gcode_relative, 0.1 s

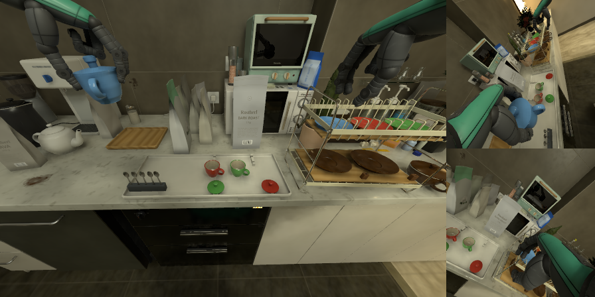R 421 -239 393, 17 0 -99, 99 -2 17, 30, tips 15 24 124, 23 69 125, 7 69 125, -10 40 66, -21 39 60. L 437 229 415, 4 -6 -100, -57 82 -7, 53, tips 16 -11 124, 24 -79 125, 6 -80 125, -10 -43 56, -22 -42 51. Base. Head 0 30. Camera 137 0 470, 81 0 -59, 0 -100 0

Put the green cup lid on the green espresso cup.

T1 G91 G1 X4.8 Y15.7 Z-15.1 A0.0 B0.0 C-2.1 S30.2
T2 G91 G1 X0.0 Y0.4 Z-0.3 A0.0 B0.0 C0.0 S38.2
